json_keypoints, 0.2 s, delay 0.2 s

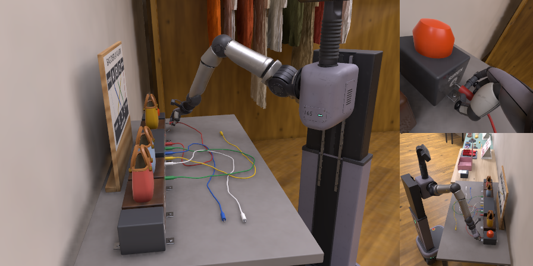R 201 -696 30, 42 -25 -87, -50 -86 1, 5, tips 15 26 90, 16 50 92, 6 38 53, -8 37 47. Base. Camera 1209 509 562, -66 -66 -35, -70 72 -4
{"arm": {"points": [151.1, -666.1, 134.4, 207.3, -685.7, 29.4, 194.8, -707.1, 29.7], "thumb": [14.8, 26.2, 90.0], "index": [15.7, 49.5, 91.5], "middle": [5.5, 37.6, 52.6], "ring": [-8.4, 36.5, 47.2]}, "base": [0.0, 0.0, 0.000]}

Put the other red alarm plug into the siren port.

{"arm": {"points": [133.2, -650.4, 136.8, 191.2, -666.8, 31.8, 175.3, -694.2, 32.1], "thumb": [13.8, 21.7, 89.9], "index": [14.2, 54.3, 91.2], "middle": [5.5, 37.6, 52.5], "ring": [-8.3, 36.3, 47.6]}, "base": [-0.1, 0.0, 0.000]}
